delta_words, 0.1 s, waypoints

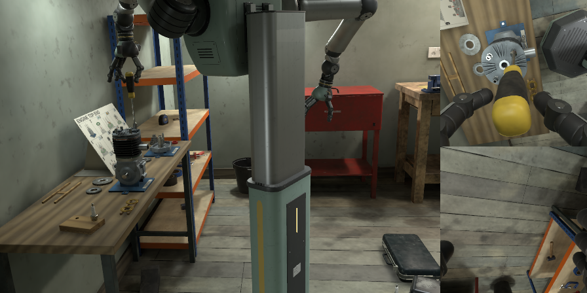R 419 394 1838, -23 96 13, -96 -21 -18, 117, tips 0 -68 145, 23 67 147, 0 67 147, -23 67 147. L -363 157 1618, 0 100 1, 92 1 -40, 38, tips 0 28 145, 23 -83 143, 0 -28 147, -23 -83 143. Base. Camera 596, -1 27 96, 100 5 0

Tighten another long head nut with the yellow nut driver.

R right 0 open 1t500499500i500499500m500500500r500499500 L near 1 ccw 37 open 7t500504500i500481487m500497500r500484490 B500500500
